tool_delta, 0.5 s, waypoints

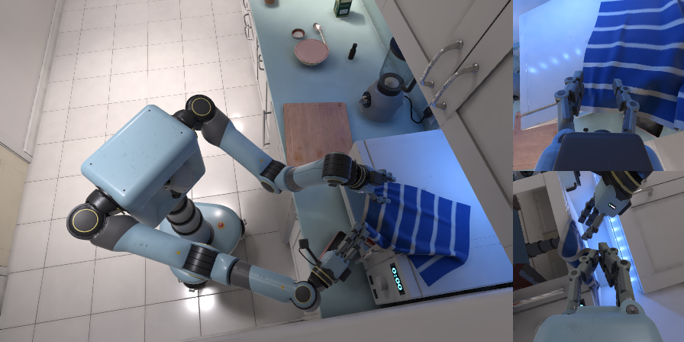R 268 811 231, 67 -17 72, 3 -97 -25, 2. L 368 826 353, 78 63 0, -17 22 -96, 50. Camera 1147, -1 89 45, 100 2 0

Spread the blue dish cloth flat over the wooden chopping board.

R500500500500500500499 L491504516500500493500
